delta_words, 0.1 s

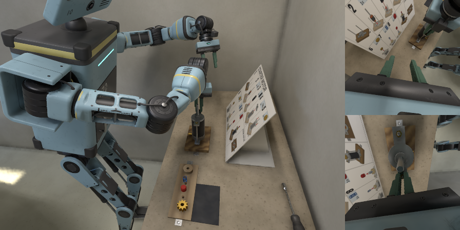R 73 547 823, 0 100 1, -100 0 5, 9. L 152 425 1014, 8 86 -50, -99 0 -15, 43. Base. Camera 695, -5 57 82, 100 9 0

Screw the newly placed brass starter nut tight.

R right 1 up 1 near 1 cw 2 open 13 L right 0 B500500500
